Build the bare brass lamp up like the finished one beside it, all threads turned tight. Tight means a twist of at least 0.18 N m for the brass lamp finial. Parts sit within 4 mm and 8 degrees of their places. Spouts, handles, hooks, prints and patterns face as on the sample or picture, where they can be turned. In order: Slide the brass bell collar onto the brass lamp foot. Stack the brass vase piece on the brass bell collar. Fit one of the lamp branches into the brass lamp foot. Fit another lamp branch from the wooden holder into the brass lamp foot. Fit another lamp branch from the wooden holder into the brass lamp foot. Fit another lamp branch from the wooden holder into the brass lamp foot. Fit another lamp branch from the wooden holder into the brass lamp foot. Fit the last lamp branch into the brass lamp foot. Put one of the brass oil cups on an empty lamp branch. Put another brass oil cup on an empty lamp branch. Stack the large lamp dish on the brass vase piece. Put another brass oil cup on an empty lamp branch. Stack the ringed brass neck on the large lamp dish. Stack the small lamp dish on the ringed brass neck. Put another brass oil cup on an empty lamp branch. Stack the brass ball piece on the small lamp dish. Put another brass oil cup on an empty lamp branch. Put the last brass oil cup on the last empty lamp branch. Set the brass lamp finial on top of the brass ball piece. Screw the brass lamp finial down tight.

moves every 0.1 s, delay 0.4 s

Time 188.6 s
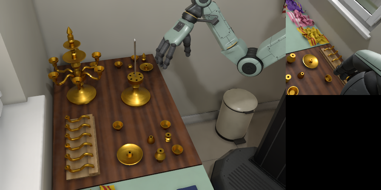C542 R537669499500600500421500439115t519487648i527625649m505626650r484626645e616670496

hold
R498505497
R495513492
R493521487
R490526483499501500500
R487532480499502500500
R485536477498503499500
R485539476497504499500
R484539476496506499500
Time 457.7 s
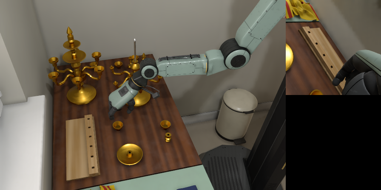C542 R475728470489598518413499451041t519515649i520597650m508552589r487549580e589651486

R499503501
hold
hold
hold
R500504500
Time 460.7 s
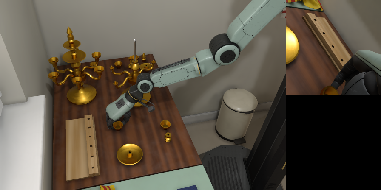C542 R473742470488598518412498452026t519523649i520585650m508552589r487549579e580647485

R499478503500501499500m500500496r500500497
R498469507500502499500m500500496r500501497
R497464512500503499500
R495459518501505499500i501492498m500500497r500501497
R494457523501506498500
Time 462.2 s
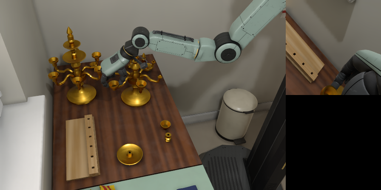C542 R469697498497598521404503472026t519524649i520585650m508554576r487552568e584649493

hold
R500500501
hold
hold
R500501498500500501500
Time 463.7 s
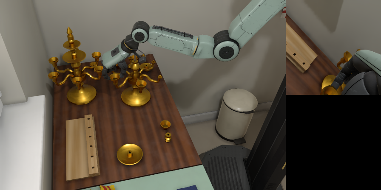C542 R469698505498597522403503477026t519524649i520585650m508554576r487552568e584649494

hold
hold
Rt500504499i501496499
R500499500500499500500t500501500i500499500
Rt500499500i500501500
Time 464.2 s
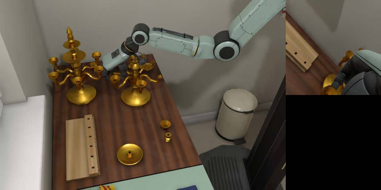C542 R469700505497597522403503477026t519524649i520585650m508554576r487552568e584649494

R500498500500501500500
R500497499t500499500i500501500
R500494498t500499500i500501500
R501489498t500495500i500505500m500500501r500500501
R501486497t500492500i500509500m500499506r500498505
R500491498t500492500i500509500m500500507r500499506
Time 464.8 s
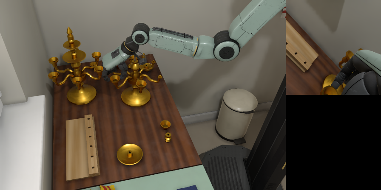C542 R469699505497597522403503477028t519523649i520587650m508554576r487552568e584649494

Rt501496500i500506500m500500507r500499506
R500500500m500500507r500499506
Rm500499506r500498505
R501500498t500504500i500498500r500498504
R503500490499501500500t500507500i500495500m500500502
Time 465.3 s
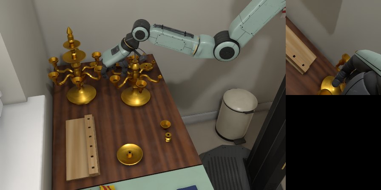C542 R469694504497597522403503477040t519515649i520596650m508553582r487551573e584649494

R506500480497503500500t500510500i500491500
R509501470496506500500t500511500i500490500
R511503462495508499500t500501500i500498500
R513508457493510499500t500505499i501494499m500500498r500500498
R513512454492511500500t499500500i500497500m499500500r500500501
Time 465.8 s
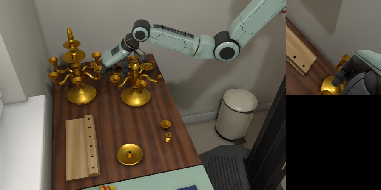C542 R470694501498598521402502478035t520519649i520594650m508552589r487548579e585649492

R513518453492510501500t500503500i500496500m500500501r500500501
R511521454492510501500m500500501r500500501
R511525456493510501500t500501500
R510527457493510502500t500501500i500498500
R511530459493509502500t500505499i500494499m500500498r500500498
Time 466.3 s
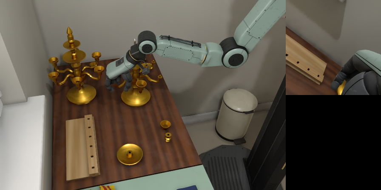C542 R478699477501600509400501496023t519527648i520585650m508552589r487548579e593653485

R510532460493508502500t500501500i499500500m500500501r499500500
R509534462493508502500m500500501r500500501
R509535464494508503500i500503500r500500501
R508535469495507503500i500501500
R506532475495505502500
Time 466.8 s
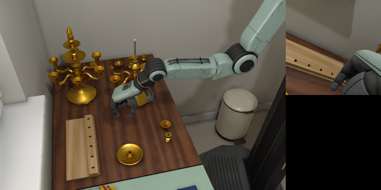C542 R484714453499600496401500514017t520530648i520581650m508552588r487548579e598654479

R504526483496503501500
R502520491498502501500
R501513496
R500506498
hold
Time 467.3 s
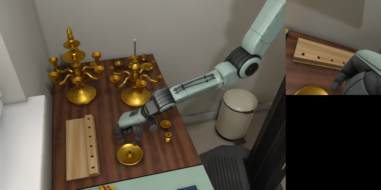C542 R488733435494599486404498527020t520529649i520584650m508552590r487548580e597653473

hold
hold
R501504502
R501508503500501499500
R501510501
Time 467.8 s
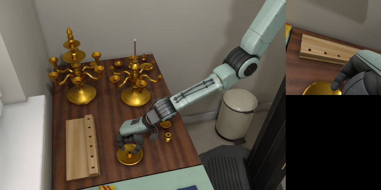C542 R489738433493599485404498528020t519529649i520584650m508552590r487548580e596652472

R500510500
R500508500
R500504500
hold
hold
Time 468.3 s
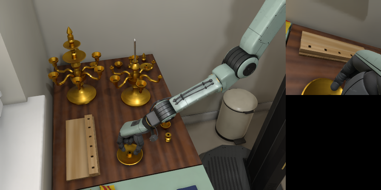C542 R489742434494599485404499529020t519529649i520584650m508552590r487548580e594652471

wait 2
Rt500504500i500497500
Rt500505500i500495500
Rt500505500
Rt500504500i501495500
Rt500504500i501495500
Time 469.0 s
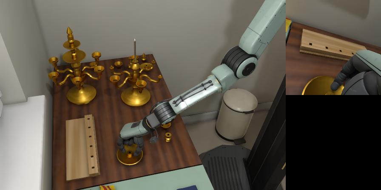C542 R489743434494599485404499529019t520530649i520583650m508552590r487548580e593651471

Rt500504500i501495500
Rt500499500i500495500
Rt500505499i500496499
Rt501514496i502487496m500500497r500500497
Rt502524492i504479492m500499496r500500496
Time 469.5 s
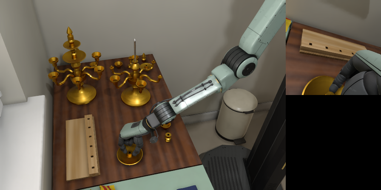C542 R489743434494599485404499529010t520535649i521576650m508552590r487548580e594651471

R500500500t502525491i504477491
Rt503525491i504476491m500500496r500500496
Rt503524492m500500496
Rt504524492m500500496r500500497
Rm500500496r500501497
R500499500
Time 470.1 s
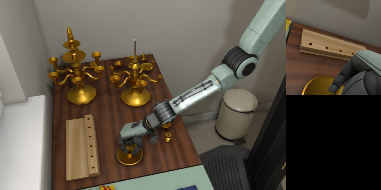C542 R489743434494599485404499529006t518538648i522574650m508552585r487548575e593651471

R500498500t505524492m500500496r500501497
R500495500
R500492500t506524492m500501497r500501497
R500490500
R500488500
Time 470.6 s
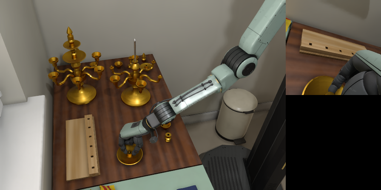C542 R489743434494599485404499529006t518538648i522574650m508552579r487549571e594651471

R500487500m500501499r500502499
R500489500
R500493500
hold
hold
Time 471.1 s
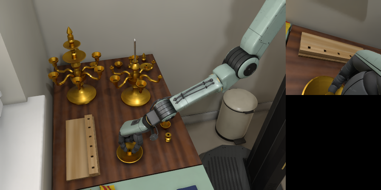C542 R489738434494599485404499529006t518538648i522574650m508553576r486551567e596653472

hold
R500489501t507524491i503477491
R500478502
R500468505500501500500
R501463509
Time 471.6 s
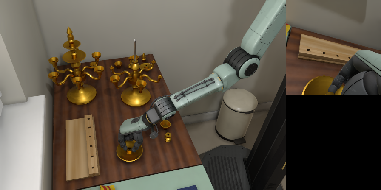C542 R489736434494599485404499529006t518538648i522574650m508554576r486552567e596653472

R501457513500502500500
R502455518500503500500
R502454522500503500500
R501455525501504500500
R501457528501505500500
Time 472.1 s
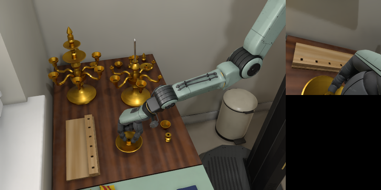C542 R489719438493599485405498531006t520538648i523574650m508554576r486552567e601655476

R501458531500505499500
R502459532500505499500
R502460534501505500500
R502462536501506500500
R502463536501506499500
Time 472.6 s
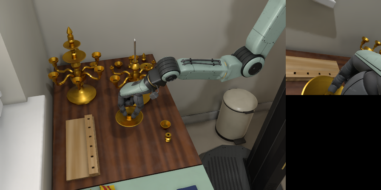C542 R490695452492599486408498538006t520538648i523574650m508554576r486552567e604656480

R502465537500506499500t506524492i502477491
R502466539500506500500
R503467540501507500500
R503468541501507499500
R502469542500507499500
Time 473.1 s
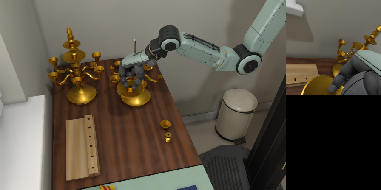C542 R490675472491599487412498548006t520538648i523574650m508554576r486552567e601656483

R502471543500507500500
R503473544500507500500
R504475545500507499500
R504477546501508500500
R504481545501508500500t502525492
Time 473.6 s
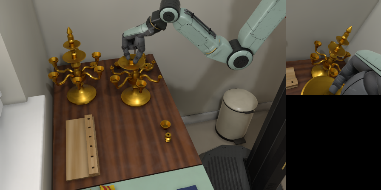C542 R491658495489599488419498559007t523538648i521574650m508554576r486552567e594653488

R504488542500507500500
R504496538500506500500
R503505526500504500500
R502510514500502500500
R501508506
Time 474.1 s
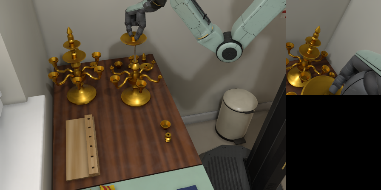C542 R493648520488599490428499569007t523538649i521574650m508554576r486552567e587650497

R500503502t502524491
R500501500
hold
hold
hold
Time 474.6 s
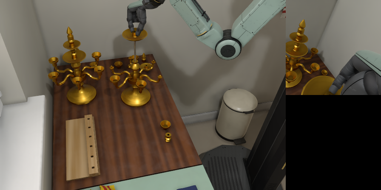C542 R493651528488599490431499572007t522538649i521574650m508554576r486552567e589650500

R501498500500501500500
hold
R500499499501500501500t501524491
R500500498
R501501499
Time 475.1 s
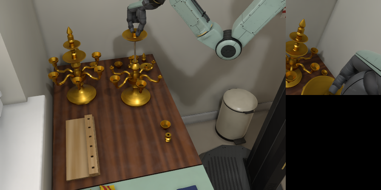C542 R493652528488599490431499573007t522538649i521574650m508554576r486552567e589651499

R501502499
R501503500
R500504500
R500505500
R501507500
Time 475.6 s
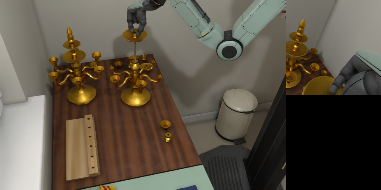C542 R493653528487599491431498573006t519538648i521574650m508554576r486552567e590651499

R501510500
R501513500
R501519500
R501525500
R501532500
